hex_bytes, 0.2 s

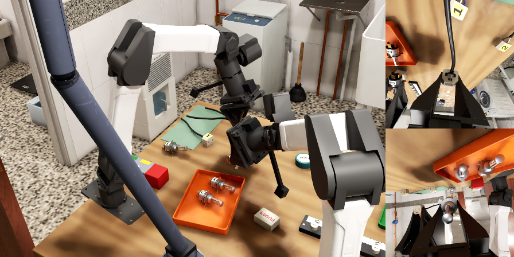R 80 680 841, -60 53 60, -68 5 -73, 32. L 92 673 995, 36 91 -19, 55 -5 84, 32. Camera 779, -3 57 82, 100 5 0

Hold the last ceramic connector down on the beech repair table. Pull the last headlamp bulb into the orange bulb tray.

83FA188337CB8CD817B6977E9268CD862755823B69
